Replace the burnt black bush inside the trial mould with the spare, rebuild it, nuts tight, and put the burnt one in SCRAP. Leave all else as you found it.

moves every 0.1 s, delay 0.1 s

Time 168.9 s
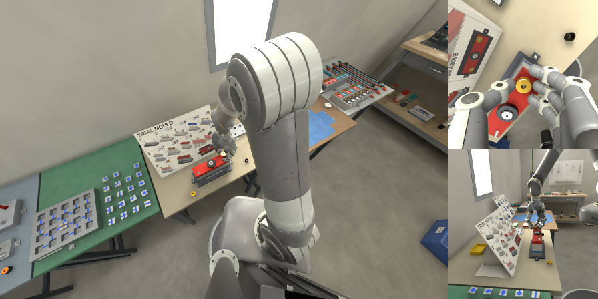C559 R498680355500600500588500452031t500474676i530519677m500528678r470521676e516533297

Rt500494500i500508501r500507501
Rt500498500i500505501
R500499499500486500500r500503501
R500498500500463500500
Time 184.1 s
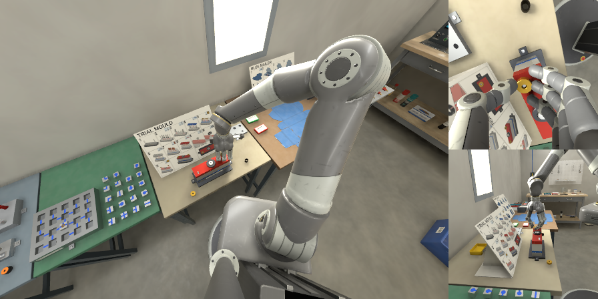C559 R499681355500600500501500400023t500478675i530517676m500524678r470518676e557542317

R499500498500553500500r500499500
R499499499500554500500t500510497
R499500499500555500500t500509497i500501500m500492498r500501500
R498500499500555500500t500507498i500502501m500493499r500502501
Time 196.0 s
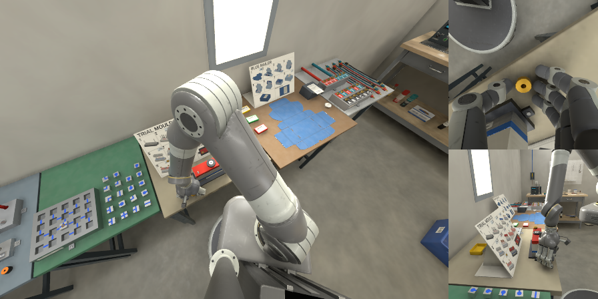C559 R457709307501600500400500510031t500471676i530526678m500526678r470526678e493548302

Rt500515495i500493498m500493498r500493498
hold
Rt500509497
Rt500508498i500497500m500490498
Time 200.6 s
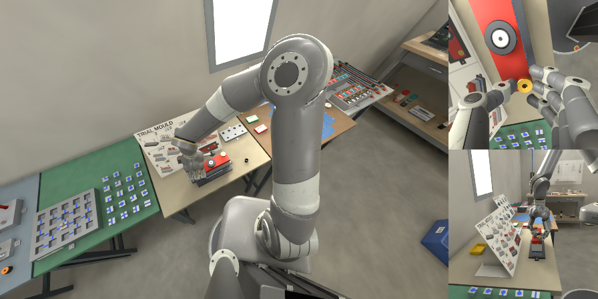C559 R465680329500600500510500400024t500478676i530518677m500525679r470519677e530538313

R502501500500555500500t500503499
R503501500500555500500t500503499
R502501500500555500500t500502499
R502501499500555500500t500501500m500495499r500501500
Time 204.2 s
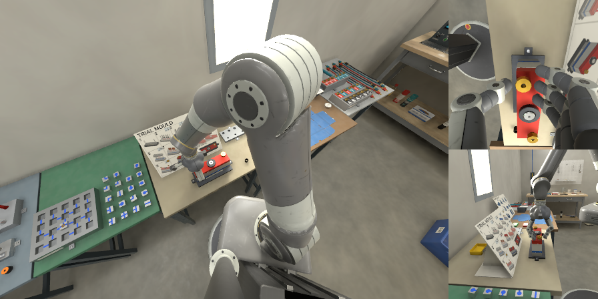C559 R466680328500600500444500583039t500468676i530529678m500530678r470529678e515532295

R500500500499446500500
R500500500499446500500
R500500500500446500500
R500500500500445500500
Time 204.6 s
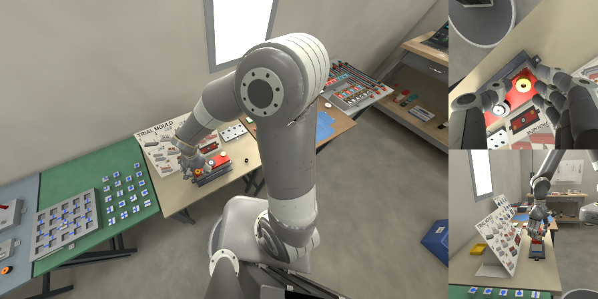C559 R466680328500600500401500513039t500468676i530529678m500530678r470529678e520533300

R500500500500445500500
R501500500500446500500e509503510
R501500500500446500500
R500500500500445500500
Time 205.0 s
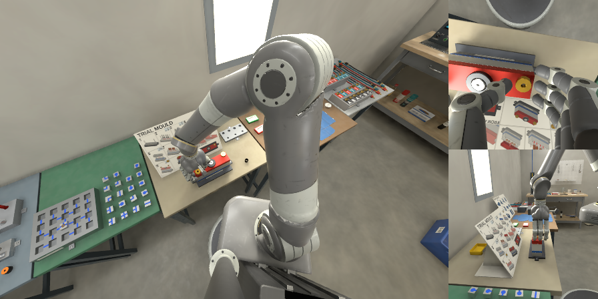C559 R466680328500600500425500434039t500468676i530529678m500530678r470529678e525535305

R500500500500445500500t500505500i500496500m500495500r500495500
R500500500500446500500
R500500500500447500500t500505500i500496500m500495500r500495500
R500501500500447500500t500505500i500496500m500495500r500495500
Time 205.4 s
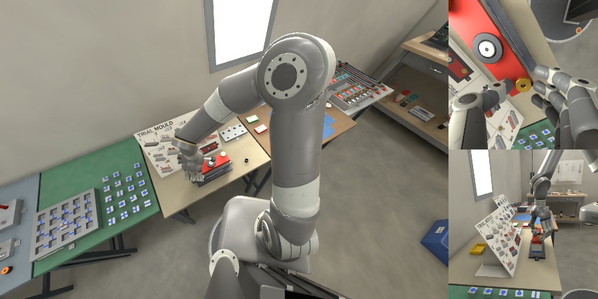C559 R466680328500600500500500400033t500471676i530527678m500527678r470526678e530537311

R500501500500451500500t500505500i500496500m500495500r500496500
R500501500500465500500t500499500i500496500
R500501499500484500500t500504499i500499500m500498499
R500501499500511500500t500510496i500497498m500495497r500496498
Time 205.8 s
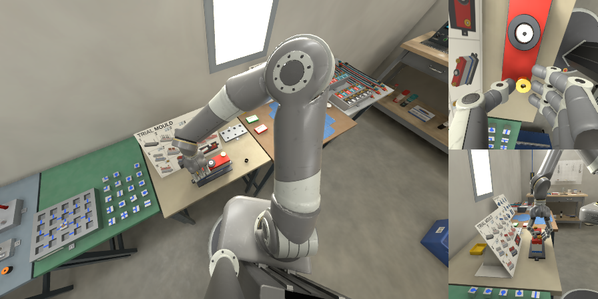C559 R466680328500600500565500424025t500475676i530522678m500523679r470521678e534540316

R500501500500533500500t500517494i500494498m500492497r500493498
R500500500500545500500t500516494r500494497
R501499499500551500500t500515495i500495499m500490498r500495499
R501499498500554500500m500488497r500497499
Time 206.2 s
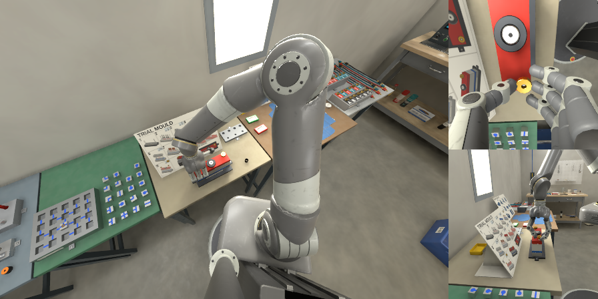C559 R466680328500600500531500405023t500478675i530517676m500524678r470516676e532539313

R501500498500555500500t500513496
R500500498500555500500t500511496m500489497
R500500498500555500500t500509497i500501501m500491498r500501501
R500500498500556500500t500507498i500502501m500492498r500502501
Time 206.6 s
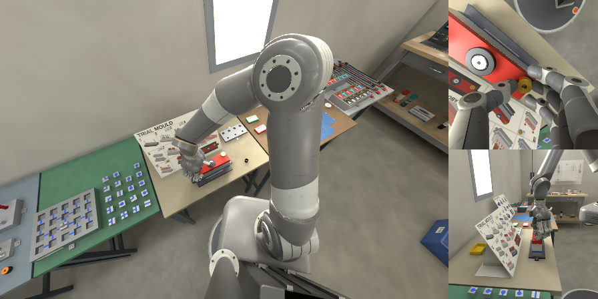C559 R466680329500600500450500413022t500478675i530515676m500524678r470513675e526536308

R499500499500555500500t500506498i500503501m500493498r500503501
R499500499500555500500t500505499i500503501r500503501
R499500499500555500500t500504499m500494499
R499500500500555500500m500493499r500502501
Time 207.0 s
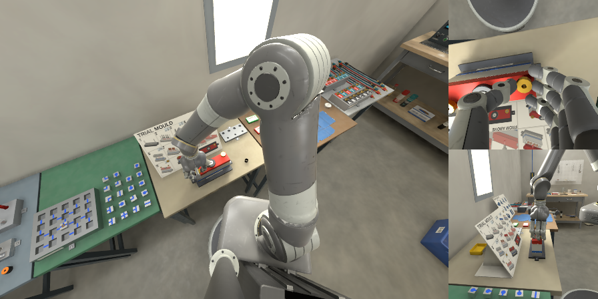C559 R466680328500600500402500481023t500477676i530517677m500524678r470516676e521534302

R499500500500555500500i500501500
R500500500500555500500t500504498i500501500m500494498
R500501500500555500500i500502500m500495498r500501500
R500501500500555500500t500503499m500496499
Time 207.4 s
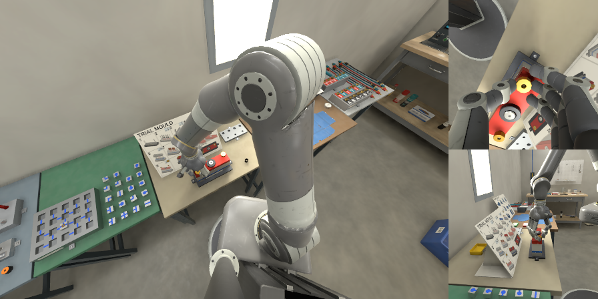C559 R466680328500600500421500562024t500477676i530519677m500523679r470517677e517533297

R500500500500555500500t500504499i500501500m500495499
R500500501500555500500t500508498i500498500m500493498r500499500
R500500501500554500500t500511496i500497499m500491497r500497499
R501500500500554500500
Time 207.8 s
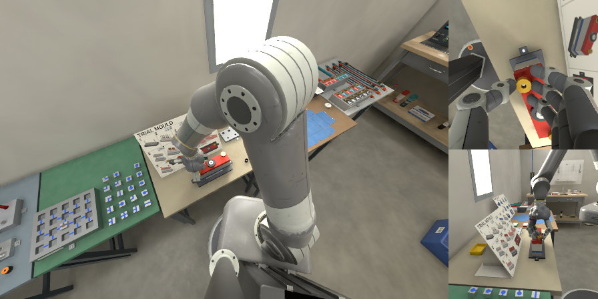C559 R466680328500600500495500600024t500476676i530520677m500523678r470518677e513532292

R501500500500555499500t500510497m500492498
R501500501500555499500t500508497i500499500
R501500501500556500500
R502500500500557500500t500505498m500494498r500501500
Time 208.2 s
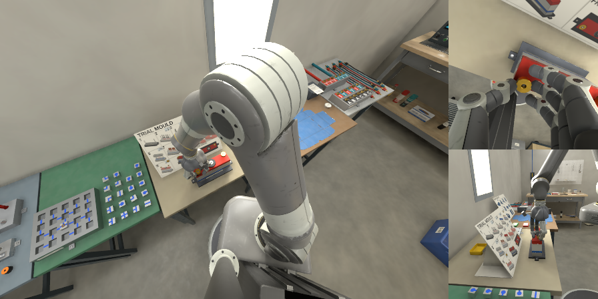C559 R466680328500600500572500570023t500477676i530518676m500523678r470516676e508532287

R502500500500557500500t500502500m500498500r500501500
R501500500500552500500t500499500i500501500m500501500
R501500500500530500500t500498500i500503500m500503500r500502500
R501501500500509499500t500497500i500505500m500504500r500504500
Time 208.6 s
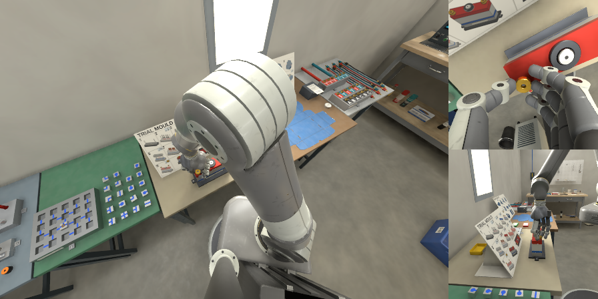C559 R466680328499600500600501491025t500476676i530517676m500524679r470516676e504532282

Rt500496499i500506500m500505499r500506500
Rt500494500i500508501m500504500r500510501
Ri500507501r500509501
Rr500507501
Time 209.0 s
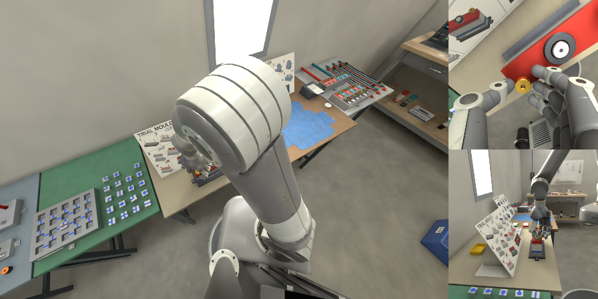C559 R466681328500600500599500483034t500471676i530523677m500528678r470522676e503533282

R500499500500496500500i500503501r500504501
R500498500500475500500i500502501
R500498500500453500500
R500498500500445501500
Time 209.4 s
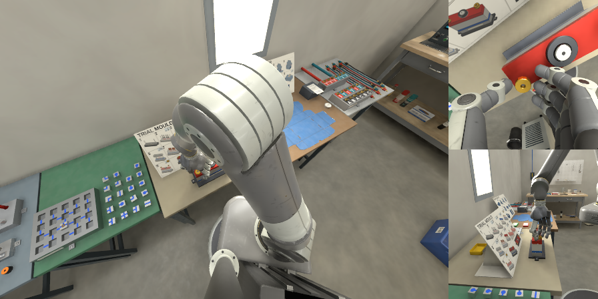C559 R466680328500600500600500500038t500468676i530528678m500529678r470529678e504532283

R500499500500445501500
R501500500500445500500
R501500500500446500500
R500500500500446500500
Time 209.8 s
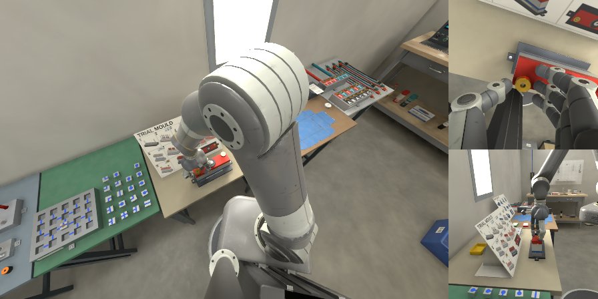C559 R466680328500600500565500576038t500468676i530529678m500529678r470529678e509532287

R500500499500445500500
R500500499500445500500
R501500500500446500500
R501500500500446500500
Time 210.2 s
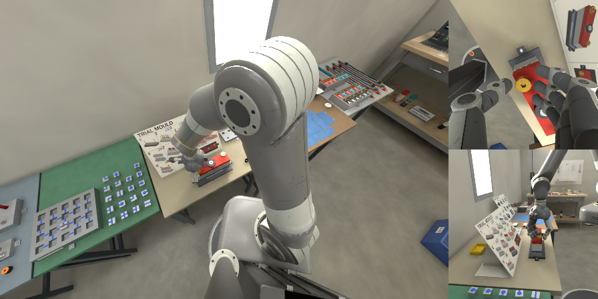C559 R466680328500600500486499599038t500468676i530529678m500529678r470529678e513532292

R500500500500446500500
R500500500500446500500
R500499500500446499500
R500500500500446499500
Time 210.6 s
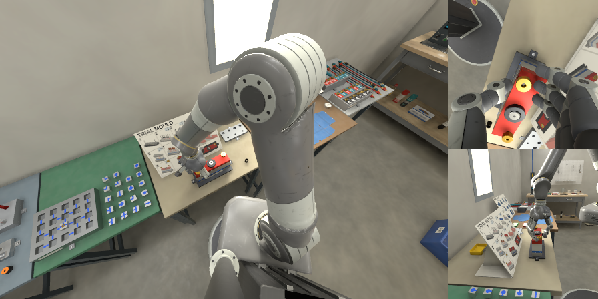C559 R466680328500600500416499555038t500468676i530529678m500529678r470529678e518532297

R500500500499445500500
R500500500499445500500
R500500501500446500500
R500500500500446500500
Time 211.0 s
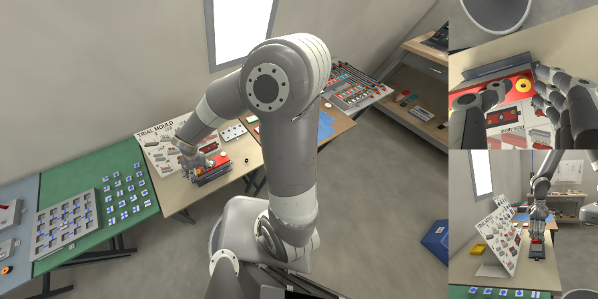C559 R466680328500600500404500473038t500468676i530529678m500529678r470529678e522534302

R500500500500445500500e509504509
R501500500500445500500t500505500i500495500m500494500r500495500
R501500499500446500500
R500500500500446500500t500505500i500495500
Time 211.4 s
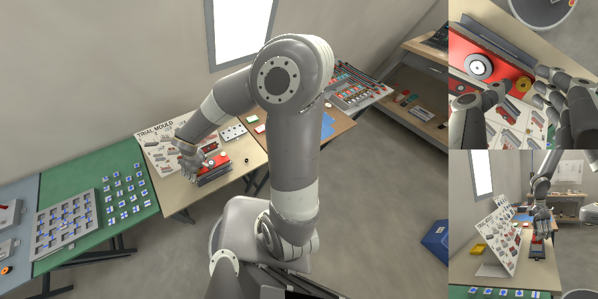C559 R466680328500600500457500410037t500469676i530528678m500528678r470528678e527535307

R500500500500447500500t500505500i500495500m500495500r500495500
R500501500500448500500t500502500i500499500m500499500r500499500
R500501500500453500500t500504499i500498499m500497499r500499500
R500502500500460500500t500510496i500496498m500493497r500497498
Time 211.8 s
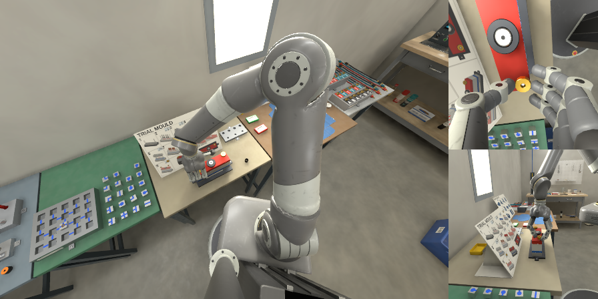C559 R466680328500600500538500407027t500474676i530523678m500524679r470523678e532538313

R500502500500481500500t500516494i500493498m500490497r500493498
R500501499500506500500i500493498m500489497r500493498
R501500499500529500500t500515495m500488497
R501500499500545500500i500496499m500487496r500496499
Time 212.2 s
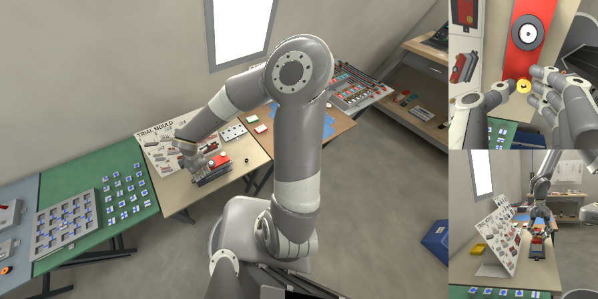C559 R465680328500600500563500422025t500476675i530517676m500524678r470518676e533540315

R501501498500553500500t500515495m500486496
R501500498500556500500
R500500498500556500500t500513495
R500501498500556500500t500513496
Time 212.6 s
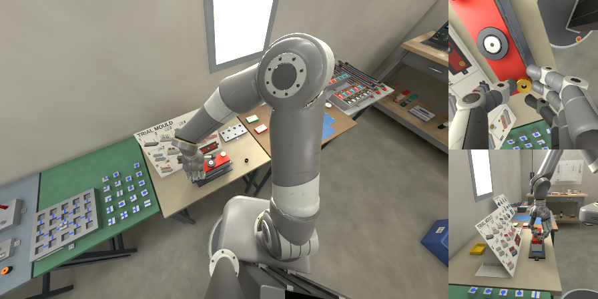C559 R466680328500600500493500400024t500477675i530514675m500524678r470514675e529537310

R500501499500556500500t500511496i500501500m500487496r500501500
R499500499500556500500t500510497r500502501
R499500499500556500500t500509497i500502501m500488497
R499501499500556500500
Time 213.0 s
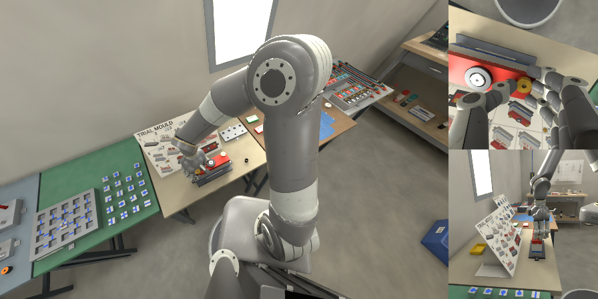C559 R466680328500600500421500439024t500477675i530514675m500524679r470515675e524535305

R499501500500556500500
R499500500500556500500
R499500500501556500500t500509497i500501500r500501500
R499501501501556500500t500508497
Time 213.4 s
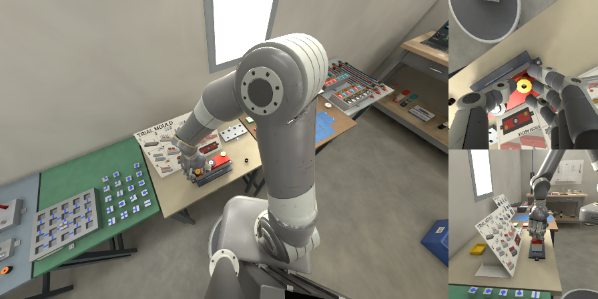C559 R466680328500600499402500520025t500477675i530515676m500525679r470516676e519533299

R500501501500555500500m500489497
R500501501500555500500
R500501501500555500500t500510497m500488497
R500500501500555500500i500499500r500499500
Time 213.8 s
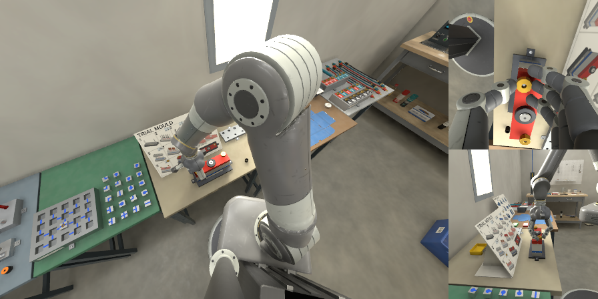C559 R466680328500600500452500587025t500476675i530516676m500524679r470517676e515532294

R501500501500555500500t500511497
R501501501501555500500m500487496
R501501501501555500500
R500500501500556500500t500509497m500489497
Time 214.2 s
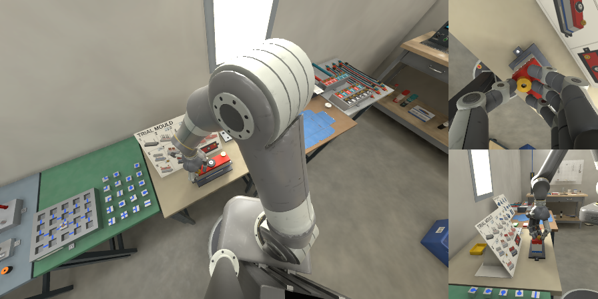C559 R466680328500600500534500594024t500477675i530515676m500524679r470516676e510532289

R501501501500557500500t500507497i500501500m500491497r500501500
R501501501500557500500t500506498
R501500501500557500500r500502500
R501501501500546499500t500507498m500490497
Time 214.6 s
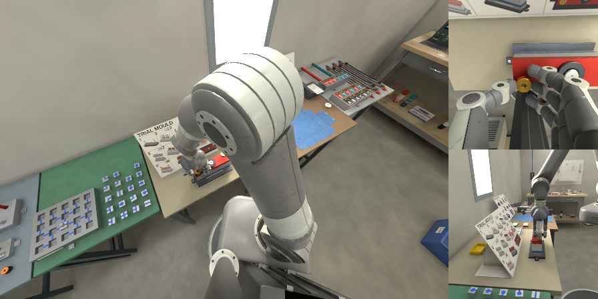C559 R465680328500600500594500534024t500476675i530516676m500523679r470516676e506532284

R501501500500529499500t500508497m500491497r500500501
R502499500500503500500t500504499m500496499r500499500
R502498500500477500500t500499500m500501500r500499500
R501499500500458500500t500498500i500502500m500502500r500501500
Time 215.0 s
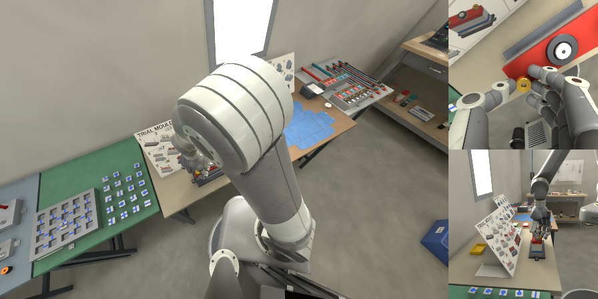C559 R466680328500600500600500491024t500476675i530516676m500523679r470517677e504532282

R501499500500447500500t500498500i500504500m500503500r500504500
R501499500500443500500t500497500i500505500m500504500r500505500
R500500500500444500500t500494500i500509501m500505500r500509501
R500500500500445500500t500495500i500509501r500508501
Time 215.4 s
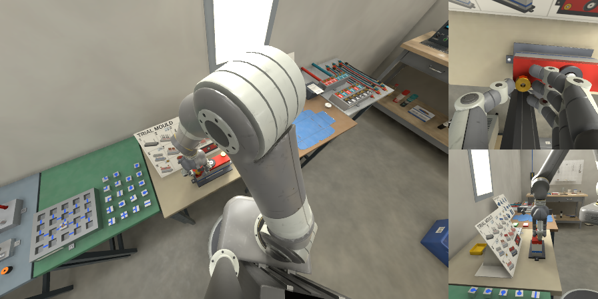C559 R466680328500600500579500561030t500473676i530519676m500526679r470520677e508532286

R500500500500445500500t500497500m500502499r500507501
R500500500500445500500i500505501
R500500500499446500500r500503501
R500500500499446500500
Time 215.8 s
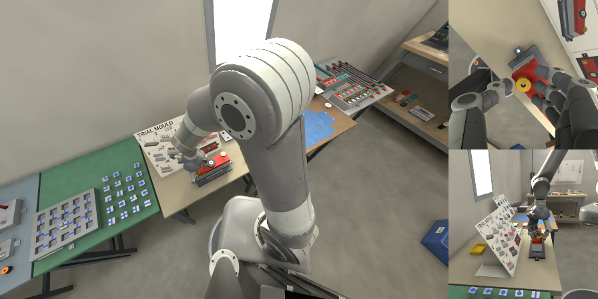C559 R466680328500600501505499600038t500469676i530528677m500530678r470528678e512532290

R501500500500446500500
R501499500500446500500
R500499500500445500500
R500500500500445500500
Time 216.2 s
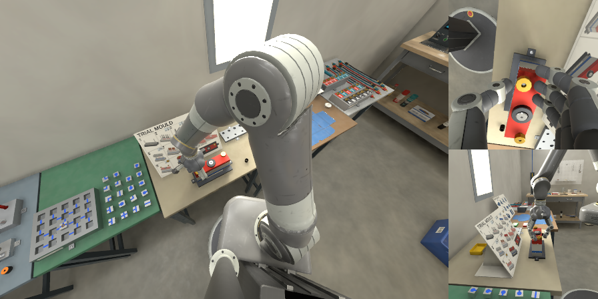C559 R466680328500600500428500570038t500469676i530529678m500530678r470529678e516532295

R500500500499446500500
R500500500499446500500
R500500500500446500500
R500500500500445500500
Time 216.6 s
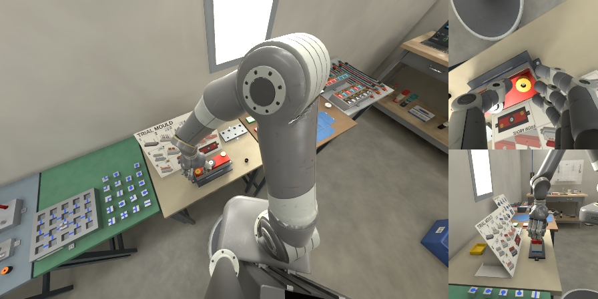C559 R466680328500600500400500492038t500469676i530529678m500530678r470529678e521533301

R501500500500445500500
R501500500500446500500
R500500500500446500500
R500500500500446500500t500503500i500498500m500498500r500497500
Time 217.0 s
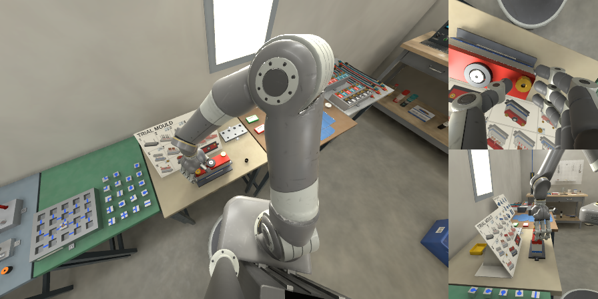C559 R466680328500600500441500419038t500469676i530529678m500530678r470529678e526535306

R500501500500445500500t500505500i500496500m500496500r500494500e509505512
R500501500500446500500t500505500
R500501500500447500500t500505500i500496500m500496500r500494500
R500501500500447500500t500505500i500496500m500496500r500496500
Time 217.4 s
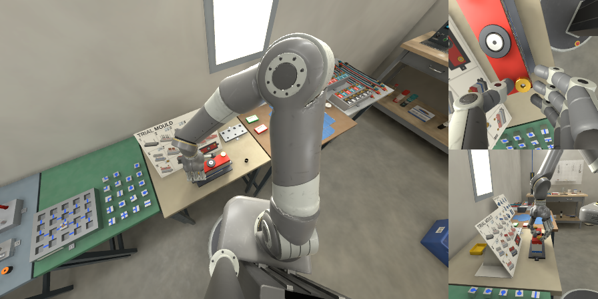C559 R466680328500600500521500402032t500472676i530526678m500527678r470525678e530538312

R501501500500460500500i500496500m500496500e515512519
R500501500500482500500t500499500i500496500m500496500
Rt500504498i500499500m500499500r500498499
R500500499500500500500t500511496i500497499m500496499r500495498
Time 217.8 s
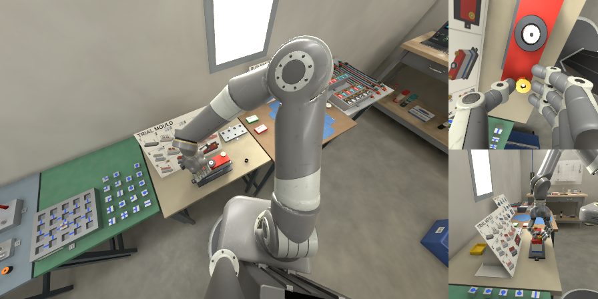C559 R466681328500600500571500430026t500475676i530522678m500524678r470521678e535542318

Rt500517494i500495498m500493498r500492497
Rm500492497r500493498
R501500498500513500500t500516494i500495498m500491497r500494498e493494491
R501500498500534500500t500513495i500497499m500490497r500497499e486489482
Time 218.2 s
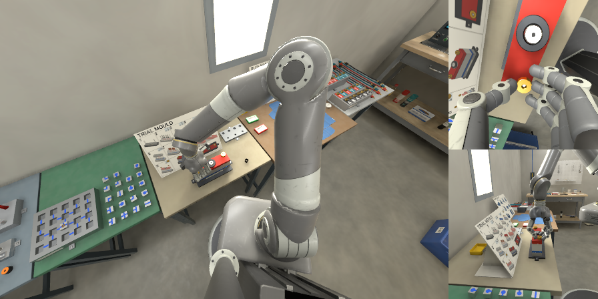C559 R465681328500600500572500430023t500478675i530518676m500524678r470515676e536542318

R501500498500548500500t500511496i500499500m500491497r500499500
R501500498500553500500t500509497i500501501m500492498r500501501
R501500498500554500500t500508497i500502501r500502501
R500500498500554500500t500507498i500502501m500493498r500502501
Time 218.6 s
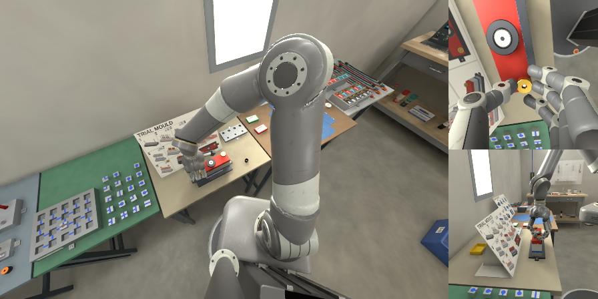C559 R466680329500600500515500401023t500478675i530516676m500524678r470513675e530538312

R500499498500555500500t500506498i500502501r500502501
R500500498500556500500i500502501m500494499r500502501
R499500499500556500500t500506499
R499500499500556500500t500505498i500502500
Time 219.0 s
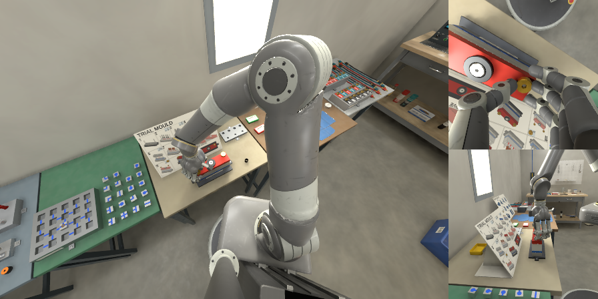C559 R466681328500600500436500423023t500477675i530518677m500524678r470515677e525535306

R499500499500556501500m500495498r500501500
R499500500500555500500t500504499i500502500m500496499r500502500
R499500500500555500500t500505499
R499500500500555500500t500507498i500499500m500494498r500499500
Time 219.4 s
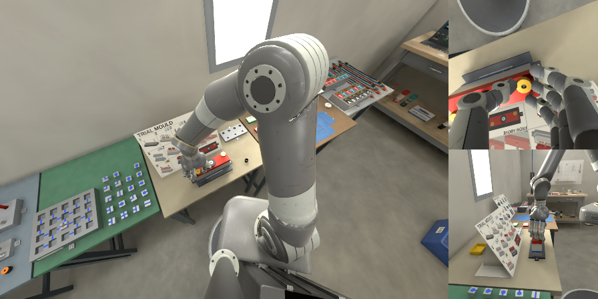C559 R466681328500600500400500498024t500477676i530520677m500524678r470516677e520534301

R500500500500555500500t500509497
R500500501500555500500
R500500501501554500500i500499500m500493498
R500500501501554500500t500506498
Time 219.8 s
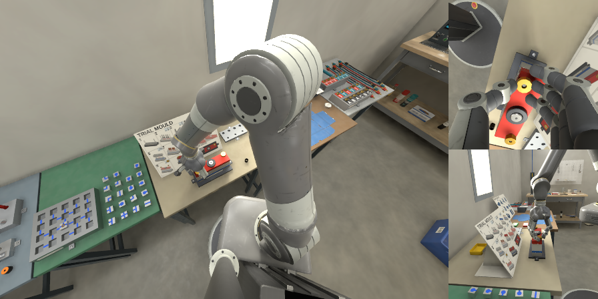C559 R466681328500600499433501574023t500478676i530519677m500524678r470515677e516533296

R500500501500555500500m500494498
R501500502500555500500t500505498i500501500r500501500
R501500501500555500500t500504499m500494499
R501500501500555500500t500505499m500495499
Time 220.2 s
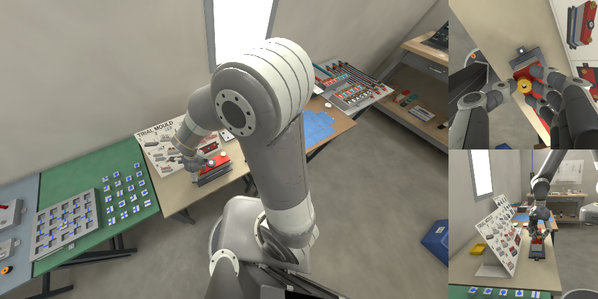C559 R466681328500600500511500599023t500477676i530519677m500524678r470515677e511532291

R501500501500556500500t500507498m500494499
R501500500500557500500i500499500r500499500
R501500500500557499500
R502500500500554499500t500506498r500499500
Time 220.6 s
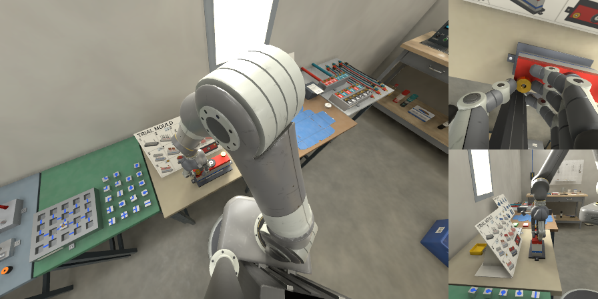C559 R465681328499600500584501555024t500477676i530519677m500524678r470516677e507532286

R502500500500547500500i500501500m500495498r500501500
R502500500500531500500t500503499i500501500m500497499r500501500
R502499500500506499500t500501500i500501500m500499500r500501500
R501498500500481499500t500499500i500501500m500501500r500501500
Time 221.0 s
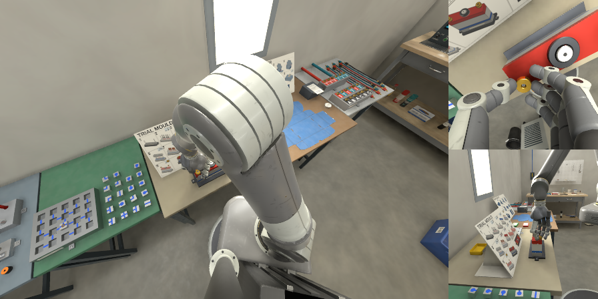C559 R465680328499600500599501489024t500476676i530519677m500523678r470515677e503533282

R501498499500460500500t500498500i500502500m500503500r500502500
R501499499500447500500t500497500i500504500m500504500r500504500
R501500500500442500500t500494499i500507500m500506499r500509500
R500500500500442500500t500494499i500507501m500504500r500511501
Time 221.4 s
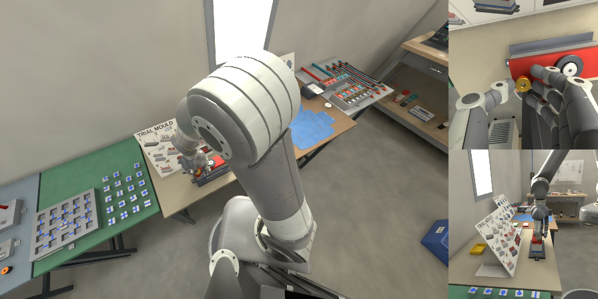C559 R466680328500600500591500541030t500473677i530521677m500526678r470517677e506532284

R500500500500444500500i500506501m500502500r500509501
R500500500500445500500t500498500r500506501
R500500500499446500500
R501500500499446500500
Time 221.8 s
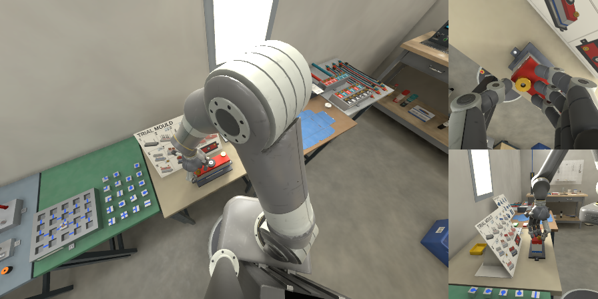C559 R466680328500600501526499597039t500468676i530528678m500530678r470528678e510532289

R501500500500445500500i500501500
R500500500500445500500
R500500500499446500500
R500500500499446500500
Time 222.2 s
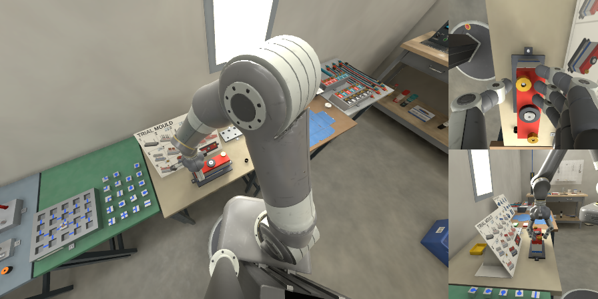C559 R466680328500600500444500583038t500468676i530529678m500530678r470529678e515532294

R500500500500446500500
R500500499500445500500
R500500500500445500500
R501500500500446500500
